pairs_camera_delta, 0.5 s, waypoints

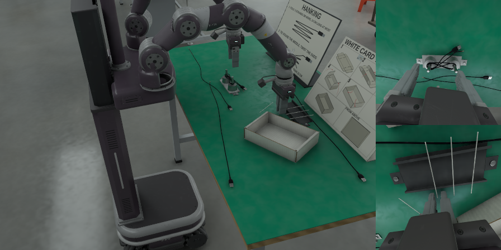R 377 -63 1492, 7 82 57, 27 53 -80, 13. L 206 -293 1667, 8 82 57, 9 56 -82, 80. Base. Camera 838, -7 -82 -56

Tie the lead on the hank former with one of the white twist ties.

R: position x=+0 y=+0 z=+0 rotation rx=+0.0 ry=+0.0 rz=+0.1 grip=-13 | L: position x=+0 y=+0 z=+0 | base forward=+0 left=+0 turn_left=+0.0
